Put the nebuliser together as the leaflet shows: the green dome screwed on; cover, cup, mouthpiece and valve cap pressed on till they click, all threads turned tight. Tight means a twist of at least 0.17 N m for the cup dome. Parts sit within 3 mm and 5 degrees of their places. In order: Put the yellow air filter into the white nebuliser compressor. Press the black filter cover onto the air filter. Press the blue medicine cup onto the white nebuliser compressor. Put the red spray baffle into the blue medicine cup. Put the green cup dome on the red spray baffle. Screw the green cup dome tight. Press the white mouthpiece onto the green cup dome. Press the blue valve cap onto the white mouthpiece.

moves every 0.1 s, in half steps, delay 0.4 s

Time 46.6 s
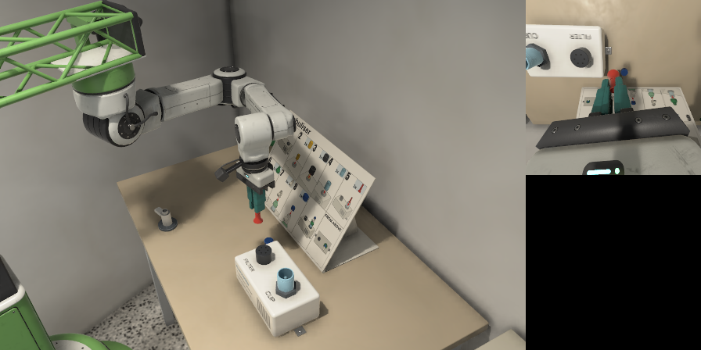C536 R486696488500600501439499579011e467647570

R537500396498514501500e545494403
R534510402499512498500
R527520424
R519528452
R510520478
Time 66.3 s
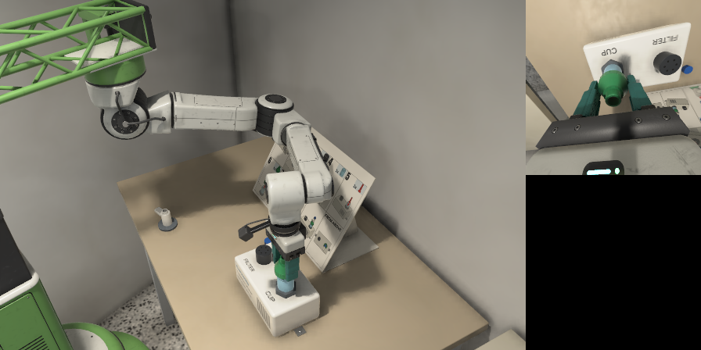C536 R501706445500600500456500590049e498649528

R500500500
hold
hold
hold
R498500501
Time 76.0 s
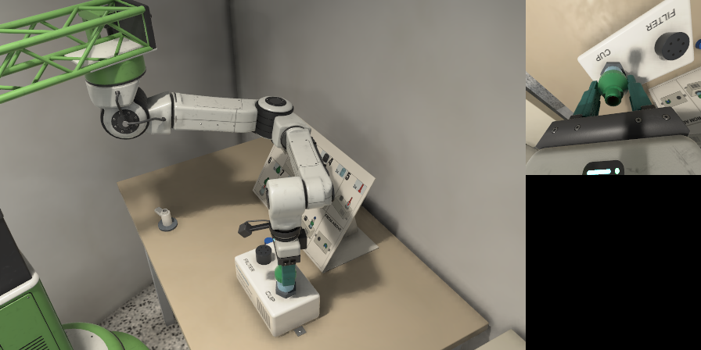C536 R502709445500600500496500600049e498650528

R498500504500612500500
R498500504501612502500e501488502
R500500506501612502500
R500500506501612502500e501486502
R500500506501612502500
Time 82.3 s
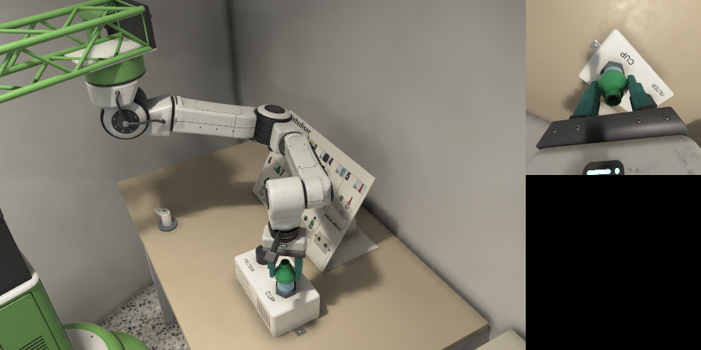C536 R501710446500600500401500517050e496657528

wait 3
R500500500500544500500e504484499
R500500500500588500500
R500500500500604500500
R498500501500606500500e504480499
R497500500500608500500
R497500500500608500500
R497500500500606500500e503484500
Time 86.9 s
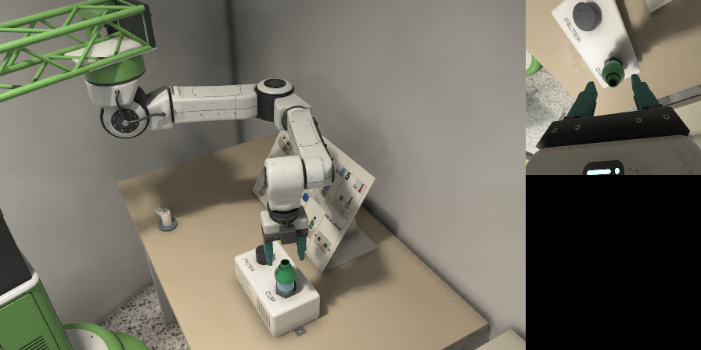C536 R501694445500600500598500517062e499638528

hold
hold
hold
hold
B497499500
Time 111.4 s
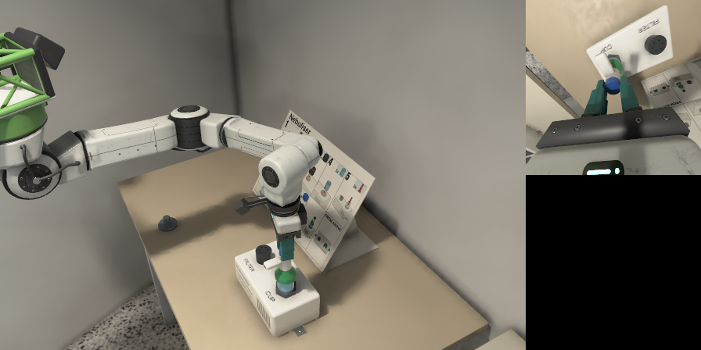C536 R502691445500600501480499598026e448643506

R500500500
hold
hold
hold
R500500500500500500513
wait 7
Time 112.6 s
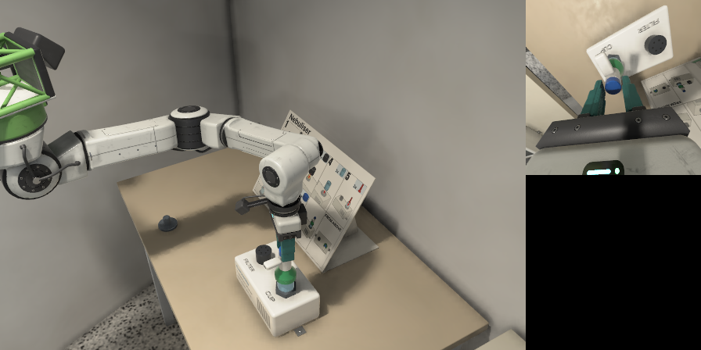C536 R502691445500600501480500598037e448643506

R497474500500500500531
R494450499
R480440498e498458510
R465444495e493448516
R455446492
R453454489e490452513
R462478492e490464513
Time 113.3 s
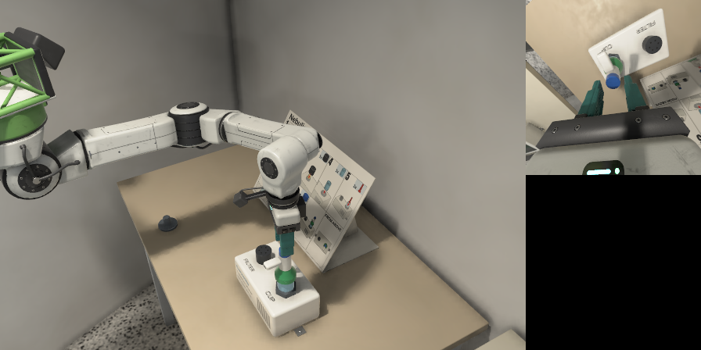C536 R501685445500600500480500598039e448641507

R475498495e493480508
R489506496e498494501
Re500500500
hold
R500500500
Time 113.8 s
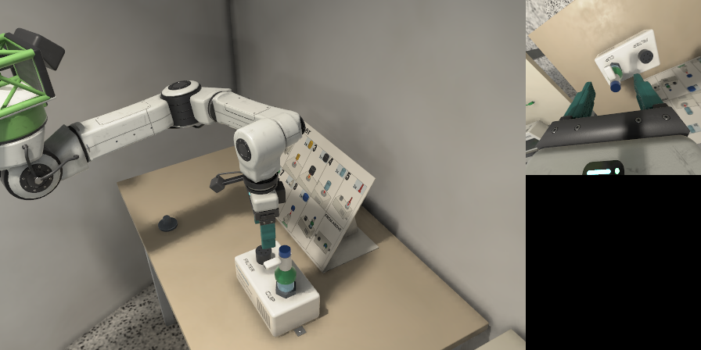C536 R490674443501600501480499598070e445629511

hold
hold
hold
hold
hold
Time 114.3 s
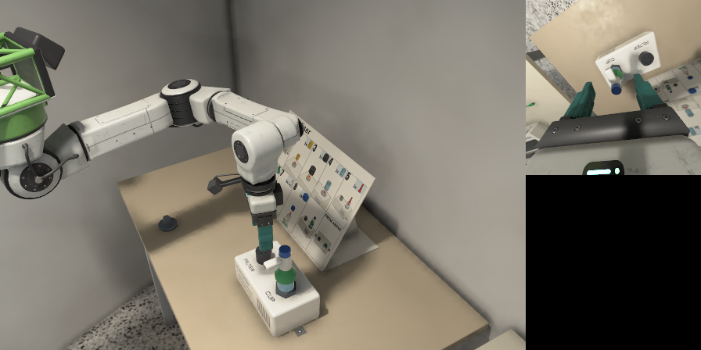C536 R489675443500600501480500598070e445628511

hold
hold
hold
hold
hold
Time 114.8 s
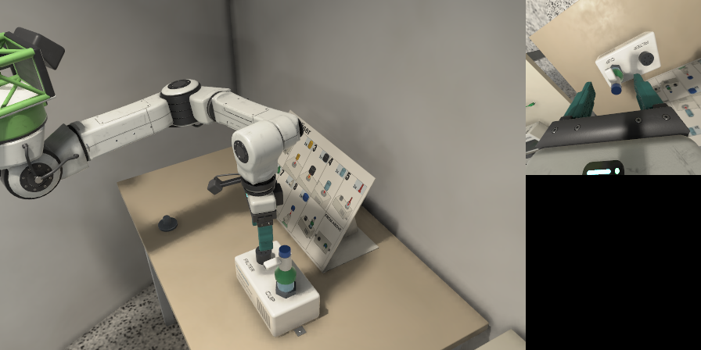C536 R489675443500600501480500598070e445628511

hold
hold
hold
hold
hold
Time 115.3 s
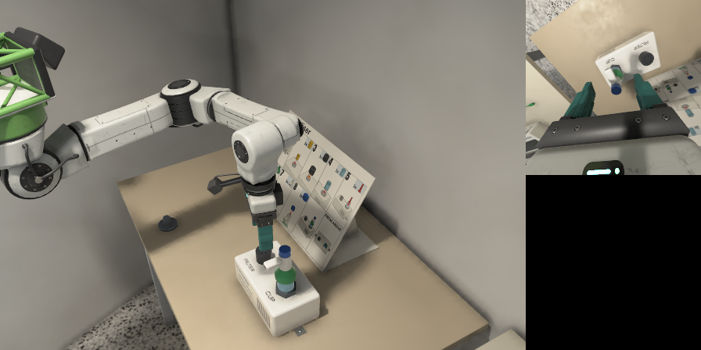C536 R489675443500600501480500598070e445628511

done
